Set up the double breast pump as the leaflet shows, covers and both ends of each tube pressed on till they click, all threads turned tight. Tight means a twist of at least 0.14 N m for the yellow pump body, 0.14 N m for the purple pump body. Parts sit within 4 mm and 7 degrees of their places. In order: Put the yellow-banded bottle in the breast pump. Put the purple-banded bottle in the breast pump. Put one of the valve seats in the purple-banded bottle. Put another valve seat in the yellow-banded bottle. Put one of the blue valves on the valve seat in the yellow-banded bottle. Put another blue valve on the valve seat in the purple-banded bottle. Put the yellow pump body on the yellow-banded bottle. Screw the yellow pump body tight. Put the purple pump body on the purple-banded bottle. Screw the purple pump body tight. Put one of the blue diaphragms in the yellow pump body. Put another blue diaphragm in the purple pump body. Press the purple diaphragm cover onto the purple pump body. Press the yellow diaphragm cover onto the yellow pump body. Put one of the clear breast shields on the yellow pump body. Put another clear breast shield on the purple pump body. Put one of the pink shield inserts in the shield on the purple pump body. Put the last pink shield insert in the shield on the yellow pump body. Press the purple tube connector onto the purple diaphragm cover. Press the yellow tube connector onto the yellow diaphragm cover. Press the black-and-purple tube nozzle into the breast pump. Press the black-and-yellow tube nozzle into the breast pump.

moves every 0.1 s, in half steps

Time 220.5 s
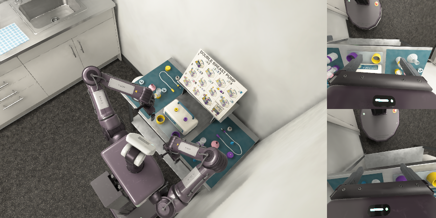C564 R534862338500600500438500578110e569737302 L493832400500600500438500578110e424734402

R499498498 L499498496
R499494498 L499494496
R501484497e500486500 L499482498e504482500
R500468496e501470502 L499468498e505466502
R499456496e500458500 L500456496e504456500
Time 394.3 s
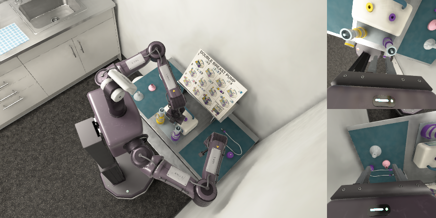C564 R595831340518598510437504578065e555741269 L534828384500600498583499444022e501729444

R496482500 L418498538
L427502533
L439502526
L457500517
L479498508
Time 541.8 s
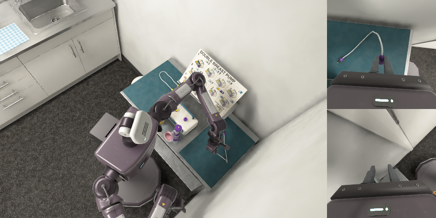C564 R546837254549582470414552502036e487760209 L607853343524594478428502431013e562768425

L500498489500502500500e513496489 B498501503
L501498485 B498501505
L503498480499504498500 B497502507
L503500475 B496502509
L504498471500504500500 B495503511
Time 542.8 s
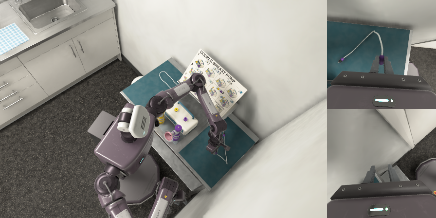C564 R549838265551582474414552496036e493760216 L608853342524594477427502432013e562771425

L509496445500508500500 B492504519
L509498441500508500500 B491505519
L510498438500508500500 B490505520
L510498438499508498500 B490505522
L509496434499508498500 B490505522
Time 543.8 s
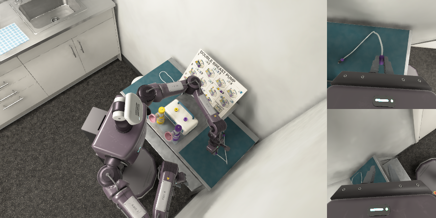C564 R552837290555582483416552481036e505760232 L608853342524594477427502432013e557775423

L510498432500510500500 B489505524
L509498430500508500500 B490506524
L510498432499508498500 B490506523
L511498435499510498500 B489505522
L510498438500510500500 B490505521
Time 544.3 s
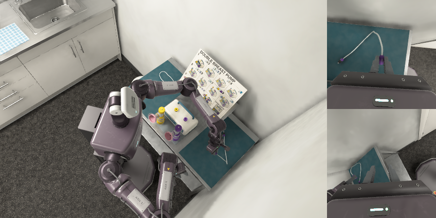C564 R552838303556582488418552474036e511760242 L608853341524594477427502432013e551775419

L508496437500508500500 B490505521
L508498439499508498500 B491505521
L509498445499508498500 B491504520
L508498450500508500500 B492504518
L507498452500506500500 B492504516
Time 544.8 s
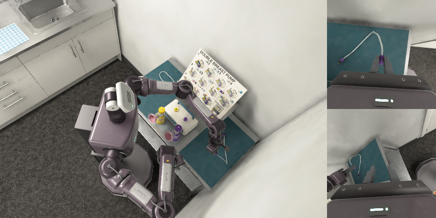C564 R550837314557582492421552468036e514760251 L608853341524594477427502432013e544775414

L508496454499506498500 B493504515
L506496459499506498500 B493503515
L503498464500504500500 B494503513
L503500469502504499500 B495503511
L502498473502504499500 B496503509
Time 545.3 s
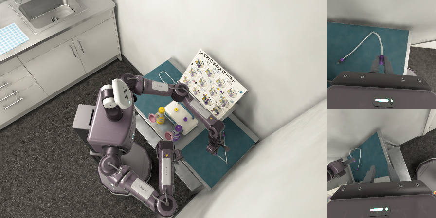C564 R549837323557582496423552463036e517760257 L607853341524594477427503432013e538774408

L503498480500504500500 B496502508
L501498485 B497501507
L498498490 B498501505
L498498494
hold
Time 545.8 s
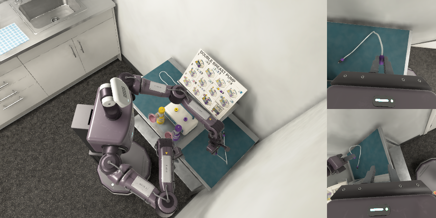C564 R548837326557582497424552462036e517760259 L608853341524594477427502432013e535773405

L496498501
hold
hold
hold
L480482510490506497500
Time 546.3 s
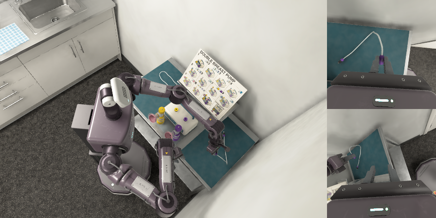C564 R548838325557582497423552462036e517760259 L607852341524594476426502432013e535773405

L465466520481512495500
L450462532474516493500
L440464538469518493500
L434466539468518489500
L431468538468518489500
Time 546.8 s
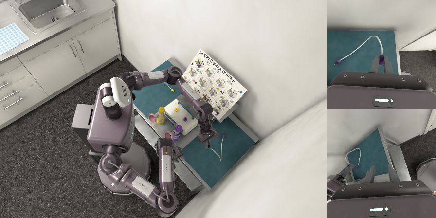C564 R548837326557582497424552462036e517760259 L595844349527584453418494443013e530778440

L431470538468518489500
L431472538468518489500
L431472538467516487500
L432472539467516487500
L432472539469516486500
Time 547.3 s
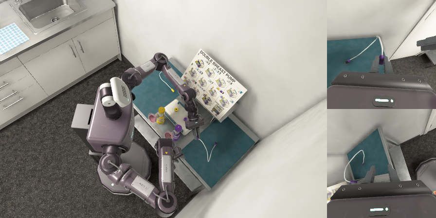C564 R548837326557582497423552462036e517760259 L574835361526560424408490461013e509782468

L432472539468516484500
L432472539468514484500
L432474539468512484500
L430476540468512484500
L432478541468512484500
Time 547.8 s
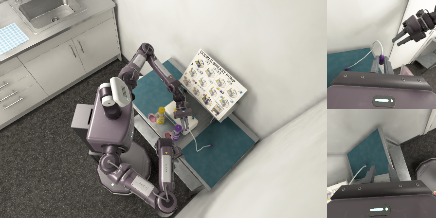C564 R548837326557582497423552462036e517760259 L555828373522530407403495475013e486777482

L437486537471510486500
L448494531476508488500
L469498519484506493500
L487502505494504496500
hold
